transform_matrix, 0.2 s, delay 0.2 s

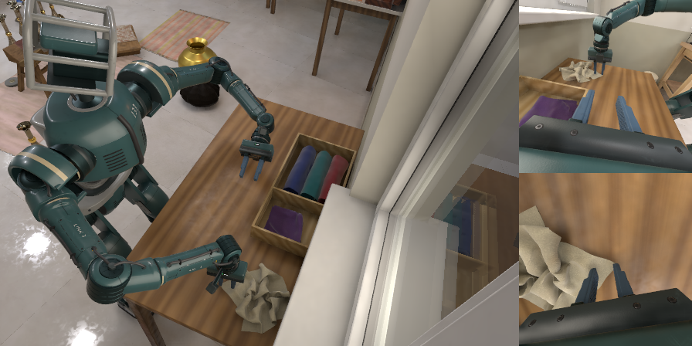R 508 -136 25, 0 -1 -100, -98 -18 0, 28. L 437 179 168, 11 -94 -32, -99 -9 -9, 40. Base. Camera 720 -558 1102, -21 62 -76, 92 39 6
right matrix: 0.178 -0.984 -0.003 0.508 -0.984 -0.178 -0.011 -0.136 0.010 0.005 -1.000 0.025; gripper: 0.028
left matrix: -0.053 -0.992 0.114 0.437 -0.329 -0.090 -0.940 0.179 0.943 -0.087 -0.321 0.168; gripper: 0.040
base: 0.000 0.000 0.000

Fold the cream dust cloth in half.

right matrix: 0.179 -0.984 -0.002 0.508 -0.984 -0.179 -0.011 -0.135 0.010 0.004 -1.000 0.022
left matrix: 0.037 -0.986 0.164 0.426 -0.235 -0.168 -0.957 0.174 0.971 -0.003 -0.238 0.171
